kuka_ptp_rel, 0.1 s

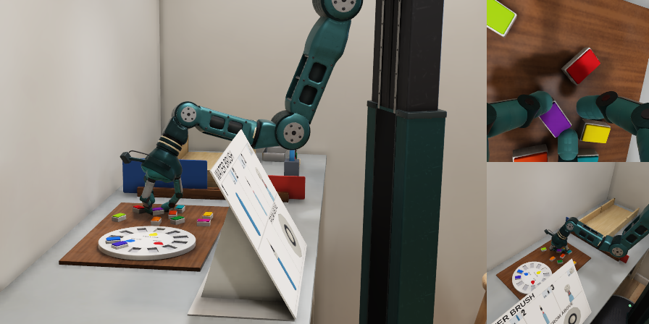R joints 6 14 93 14 -76 120, 528 -74 36, 11 -36 -93, -69 -70 18, 28, tips 0 -24 152, 15 9 149, -22 12 152. Torso joints 690. Camera 887 1880 567, -28 -94 -21, -96 29 1

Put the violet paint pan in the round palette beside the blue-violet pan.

PTP_REL {A1 -0.55, A2 0.40, A3 0.72, A4 0.19, A5 -1.22, A6 -0.16}
GRIP(12.8)
